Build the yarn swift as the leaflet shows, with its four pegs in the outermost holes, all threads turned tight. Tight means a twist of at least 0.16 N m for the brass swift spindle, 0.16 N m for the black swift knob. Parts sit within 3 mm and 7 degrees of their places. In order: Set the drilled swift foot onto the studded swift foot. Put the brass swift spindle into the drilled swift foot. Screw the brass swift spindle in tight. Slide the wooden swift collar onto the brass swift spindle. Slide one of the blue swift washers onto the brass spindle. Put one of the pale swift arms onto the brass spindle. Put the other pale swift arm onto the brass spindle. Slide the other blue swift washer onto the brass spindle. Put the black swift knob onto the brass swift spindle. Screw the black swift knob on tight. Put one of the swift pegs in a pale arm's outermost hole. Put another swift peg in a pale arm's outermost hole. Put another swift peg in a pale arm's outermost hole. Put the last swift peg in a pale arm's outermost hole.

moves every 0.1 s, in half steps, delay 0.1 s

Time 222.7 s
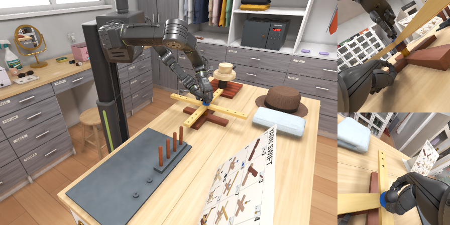C533 R550632479500600500524500403029t511518604i520559605m505560605r492535548l482534544e506544452 L552662506521586454443549566000t528434579i524408602m504467554r492468549l482468546e497614605

R502496501498572499500
hold
hold
hold
R502498501
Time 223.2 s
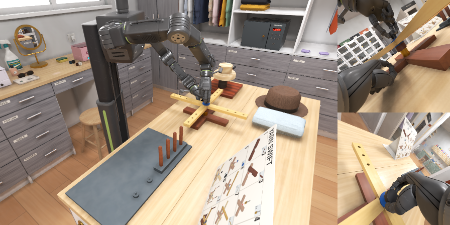C533 R550632479500600499484499401029t511518604i520560605m505560605r492535547l481535543e510541464 L552662506521586454443549566000t528434579i524408602m504467554r492468549l482468546e497614605

R502498501502498501500t503510498i499495499m500495499r500501500
R502498501502484501500t501503500i500498500m500498500r500501500e499490502
R503498499500464500500t500499500i500501500m500501500r500499500
R501500498500432500500t500499500i500501500m500501500r500499500
R500500500500402500500t500498500i500502500m500502500e483478453
R498500499502384501500t500498500i500503500m500502500e475488426
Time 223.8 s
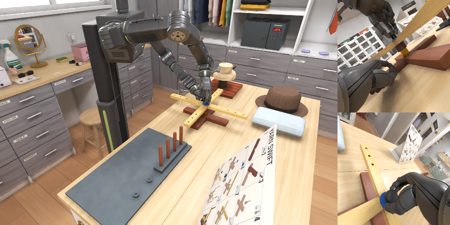C533 R550632479500600499503499400033t511516604i520561605m505562606r492535547l481535543e510538463 L552662506521586454443549566000t528434579i524408602m504467554r492468549l482468546e497614605

R496500499502376501500t500496500i500505500m500505500r500500501l500500501e467500409
R496500499502376501500t500496500r500498502e454520388
R496500502503374499500r500499505l501498504e439546371
R496498502501376498500t501499500r500499504l501497504e423562363 Li497515504
R497498498501376498500l501499504e411572372
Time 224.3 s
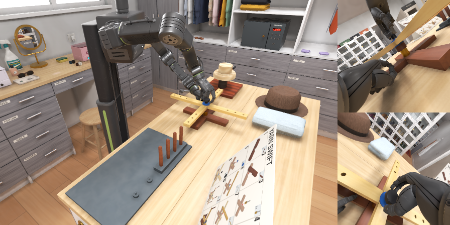C533 R550632479498600500580501440042t512512605i520566605m505566606r492534549l482535544e502540444 L552662506521586454443549566000t528434579i524408602m504467554r492468549l482468546e497614605

R498498496501376498500r500500502l500500503e413562395
R499498494501376498500e426536423
R501498496502382497500r500500502e452506456
R501498498502396497500r500500502l500500501e475494479
R503498499502430497500
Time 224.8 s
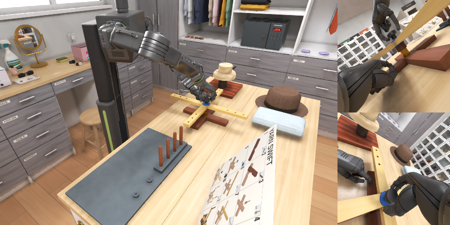C533 R549632478498600499596502527042t513512604i520566605m505567606r492534553l482533549e486549423 L552662506521586454443549566000t528434579i524408602m504467554r492468549l482468546e497613604

R504496501
Rr500500501 Li498514503
hold
hold
Rt500503500i500497500m500497500
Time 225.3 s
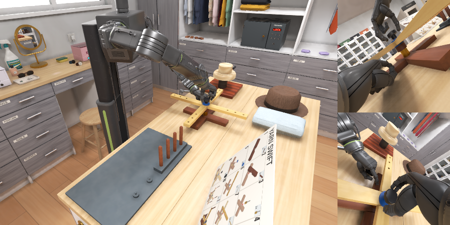C533 R550632478500600499584501555042t513512604i520566605m505567606r492534555l482533550e485548423 L552662506521586454443549566000t528434579i524408602m504467554r492468549l482468546e497613604

Rt500509500i500495500m500494500
Rt500505500i500495500 Li498514504
Rt500505500i500494500m500494500
Rt500499500i500494500m500495500
Rt500504499i500498499m500498499 Li498514504
Rt501510498i500496499m500496498r500500498l500500499
Rt501516496i499495498m500495497l501500498
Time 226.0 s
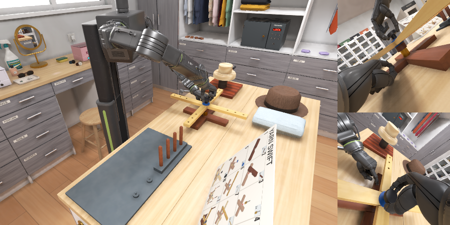C533 R550632478500600499584501555031t513516605i520561605m505560606r492534555l482533550e485548423 L552662506521586454443549566000t528434579i525408602m504467554r492468549l482468546e497613604

R497498501500502500500t501514497r500500497
R499498502500516500500t501514497i499493499m500494498l501500498
R498498503500536500500r500500498l500500498 Li497513504
R499498504500568500500r500500498
R501498503501596498500m500493498r500500498l500500498
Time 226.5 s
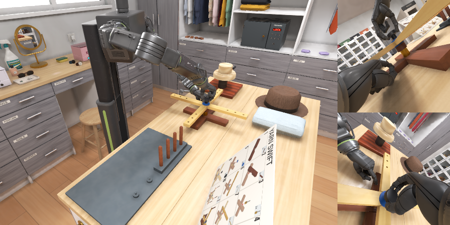C533 R549632478499600499590501544029t511519604i520561605m505560605r492533552l482533547e484550422 L552662506521586454443549566000t528434579i524408602m504467554r492468549l482468546e497613604

R502498501501616498500e520554520
R503498502499624497500t504513497r500500498l500501498 Li498513503
R502498504498626499500e563516561
R502498504498626499500e584474587 Li498513503
R501498506498626499500r500501498l500501499e597426611 Le506496499
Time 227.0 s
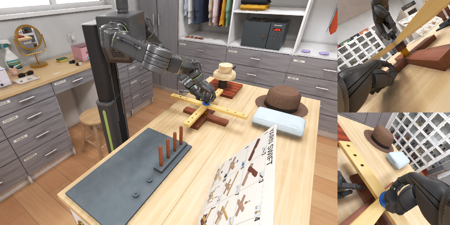C533 R550632478499600501592501461029t511518604i520560605m505560605r492533549l482534544e489560426 L552662506521586454443549566000t528434579i524408602m504467554r492468549l482468546e497614605

R501498503497626501500e594402631
R502496501496626499500e580404644
R502496501496624499500e562430639
R502496501496618499500t505514497r499501499l500500499e542454621
R502496501497604501500e529476598 Li499513504
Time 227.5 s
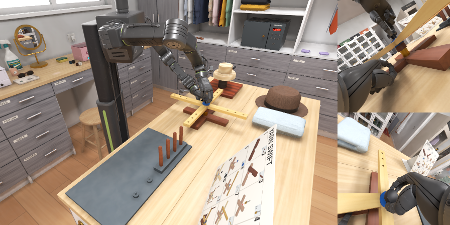C533 R550632479500600500533500405029t511518604i520560605m505560605r492534548l482535543e507544452 L552662506521586454443549566000t528434579i524407602m504467554r492468549l482468546e497614605

R502496501500572500500e516486563
hold
Li498514504
hold
hold
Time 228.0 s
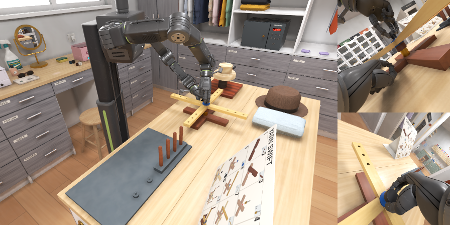C533 R550632479500600500484500401029t512519604i520560606m505560605r491535547l482535543e510541464 L552662506521587455443549566000t528434579i525407602m504467554r492468549l482468546e497614605

R503498499500484500500t504510498i499495499m500495499r500501500
R503498499500462500500t501503500i500498500m500498500 Li497514504
R501498498500430500500t500499500i500501500m500501500r500499500
R501500498500402500500t499499500i500501500r500499500e484478456
R500500500500384500500t500499500i500502500m500502500e475488429
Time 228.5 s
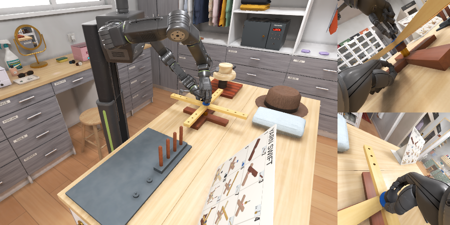C533 R550632479500600500510500401032t512517604i520561606m505561605r491535547l482535543e510539463 L552662506521586454443549566000t528434579i524407602m504467554r492468549l482468546e497613605

R497500501502376501500t499498500i500503500m500503500e467498411
R496500499502374501500t500496500i500506500m500505500r500500501l500500501e454518388
R496500499502374501500t500495500i500504500r500500503l500499503e439542371
R496500499501376498500t500497500r500501505e423564363
R498498499501376498500t500499500r500499505l501498505e413572374 Li498515503
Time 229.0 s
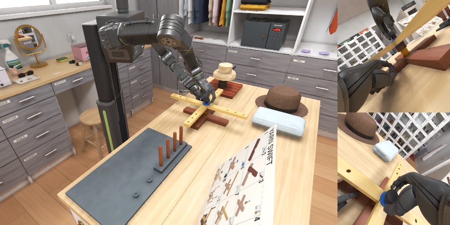C533 R550632479499600500585501447042t512512604i520566606m505566605r492534549l481534544e502539444 L552662506521586454443549566000t528434579i524407602m504467554r492468549l482468546e497613605

R498498496501376498500l500500503e411562391
R499498494501376498500r500500502l500500503e430534428
R499500494501382498500r500500502e450512453
R500498500502396497500l501499502e475496479 Li498515503
R504494501503430495500r500500502 Li498515504
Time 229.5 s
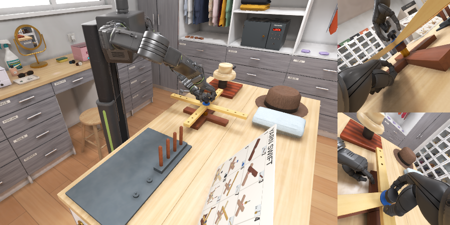C533 R549633478498600498594502534042t512512604i520567606m505567605r492534554l481534549e486549423 L552662506521587455443549566000t528434579i524408602m504467554r492468549l482468546e497614605

R504496501 Li498515504
Rr500500501
hold
Li498514504
Rt500503500i500497500m500497500
Rt500509500i500495500m500495500
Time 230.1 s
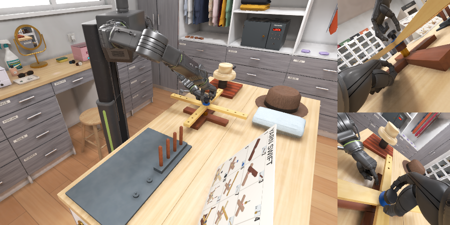C533 R550632478500600500584500555042t512512604i520567606m505567605r492534555l482533550e485548423 L552662506521586454443549566000t528434579i524408602m504467554r492468549l482468546e497613604

Rt500505500i500494500
Rt500505500i500494500m501495500
Rt500499500i500494500m501495500
Rt501501500i500498500m500499500 Li498514504
Rt501507499i499496499m500498499r500500499
Rt501513497i499495498m500497498r500500497l500500498
R497500501500502500500t501515497i499493498m500495498l501500498
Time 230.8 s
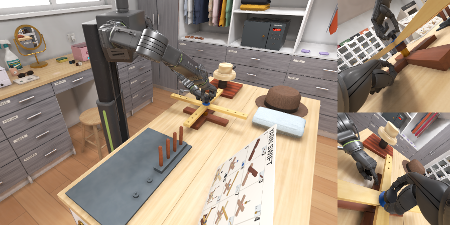C533 R550632478500600500584500554032t512516605i520560606m505560605r492534555l482533550e485548423 L552662506521586454443549566000t528434579i524408602m504467554r492468549l482468546e497613604

R499500502500516500500
R498500503499536502500i499491498m500493498r500500498l501500498
R498500503499568502500r500500498
R501498503500596500500t503513497r500500498l500500498
R502498501501616498500e520554520
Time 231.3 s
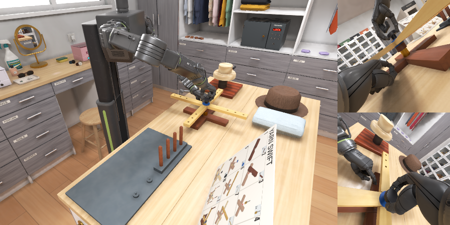C533 R550632478499600499592501538029t511518604i520560605m506560605r492534552l483533547e484552421 L552662506521586454443549566000t528434579i524408602m504467554r492468549l482468546e497613604

R502498501499624497500r500500498l500500498
R502498504499626497500e563514561
R501498506498626499500e583478585
R501498506498624499500i499493499m499495499r500501498l500501499e597428611 Li498514503e505496496
R502498504497624501500t505515497l500501499e594400634
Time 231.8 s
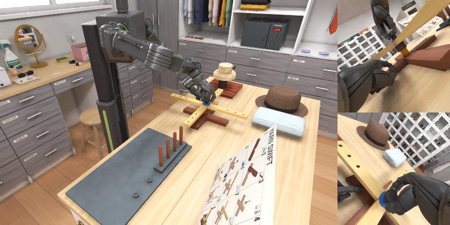C533 R550632478499600501588501452029t511517604i520559605m506559605r492534549l482533545e492559430 L552662506521586454443549566000t528434579i524408602m504467554r492468549l482468546e497614605

R502498501497626501500e582404645
R502496501496626499500e560426638
R502496501497618501500e544456622
R503498502497604501500e530476601
R503496502500570500500 Li498514504
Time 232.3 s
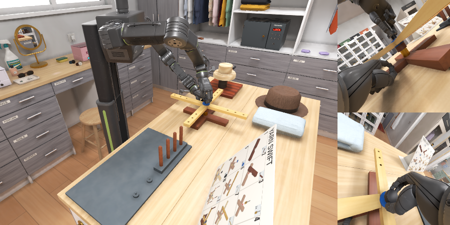C533 R550632479500600500515500401029t511518604i520560606m505560605r492534548l482534544e508542457 L552662506521586454443549566000t528434579i524408602m504467554r492468549l482468546e497614605

R503496502500536500500
R502498501500512500500
hold
hold
R503498499500484500500t504510498i499493498m500495498r500501499l500501499
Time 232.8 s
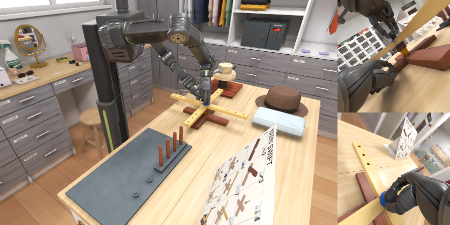C533 R550632479500600500485500401029t511519604i520560606m505560605r492534548l482534544e510541464 L552662506521587455443549566000t528434579i524408602m504467554r492468549l482468546e497613605

R503498499500464500500t501503500i500498500m500498500r500501500l500501500e497482498
R501500498500430500500t500499500i500501500m500501500r500499500l500500501
R501500498502402501500t500499500i500501500m500502500r500499500l500499501e482472455
R498500499502384501500t500499500i500502500m500502500l500499500e475486426
R496500499502378501500t499499500i500503500m500503500e467498409
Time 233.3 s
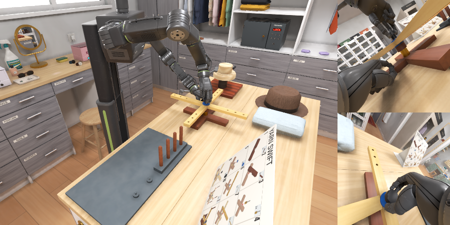C533 R550632479500600499519499402033t512516605i520561606m505562605r492534548l482534544e509537462 L552662506521586454443549566000t528434579i524407602m504467554r492468549l482468546e497613605

R496500499503376499500t499495500i500506500m500505500r500500501l500500501e453520385
R494500501503374499500t500495500r500500503e436542367
R496500499501374498500t501496500i500503500m501502500r500499503l501499504e423564363
R497498498501374498500t501499500r500500505e413568374
R498498496501376498500t501501500e415560396
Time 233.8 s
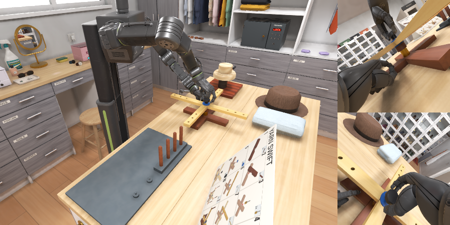C533 R550633479499600500590501455043t512511605i520567606m505567605r492534550l482533545e499542438 L552662506521587454443549566000t528434579i524407602m504467554r492468549l482468546e497614605

R498498496501376498500e426534423
R499500497501382498500r500500502l500500502e451514454 Le505502496
R501498498502396497500e475492479
R503496499503430495500r500500502e489494491
Le504500498
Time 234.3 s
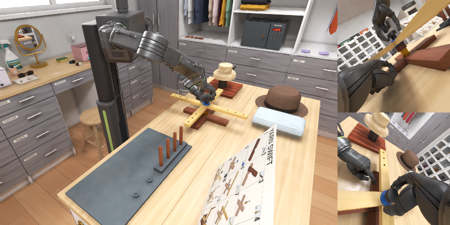C533 R549633478498600498594502535042t512512605i520567606m506566605r492534554l482532549e486549423 L552662506521587455443549566000t528434579i524408602m504467554r492468549l482468546e497614605

hold
R500500500
hold
Li499514504
Rt500503500i500497500m500497500
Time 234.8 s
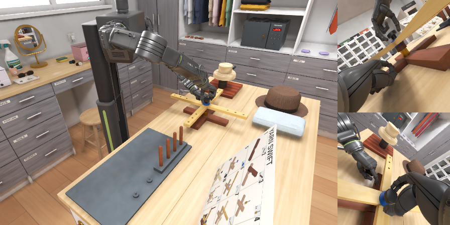C533 R550632478500600500584500555042t512512605i520567606m506566605r492534556l482532550e485549422 L552662506521586454443549566000t528434579i524408602m504467554r492468549l482468546e497614605

Rt500505500i500491500m500495500
Rt500505500i500495500m500495500 Li498514504
Rt500505500i500494500m500495500
Rt500505500i500499500m500495500
Rt500502499i500497499m500499499
Rt501506499i500494499m500497499r499500499
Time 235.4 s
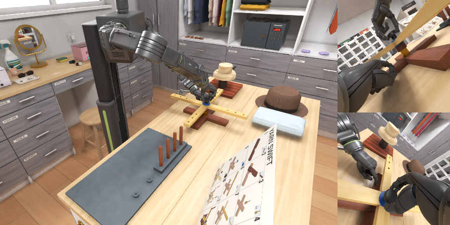C533 R550632478500600500584500555032t513517605i520561606m505561606r492534556l482532550e485549422 L552662506521586454443549566000t528434579i524408602m504467554r492468549l482468546e497614605

Rt501512497i499492498m500495498r500500497l500500498
R497500501500502500500t501513497i499492498m500494498l501500498
R497500501500516500500t501514497i499491498m499493498
R497500501499536502500r500500498l501501498
R498500503499568502500r500500498l500500498e495542497
R499498502500598500500m500493498r499500498
R499498502501616498500t503513497r500500498l500500498
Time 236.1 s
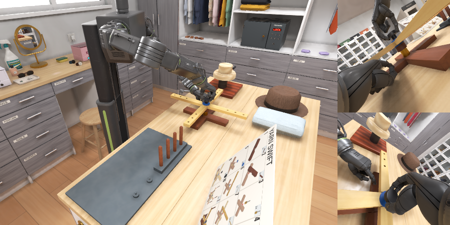C533 R550632479499600499595501532029t511518604i520560605m505560605r492534551l483533546e484553421 L552662506521586454443549566000t528434579i524408602m504467554r492468549l482468546e497614605

R500498500499624497500e540546541
R499500502498626499500r500500498l500501498e563512561 Li498514503
R499500504498626499500e582476583
R499500504498624499500e596430609 Li498514503
R499500502497624501500t503514497r500501499l500501499e594406631
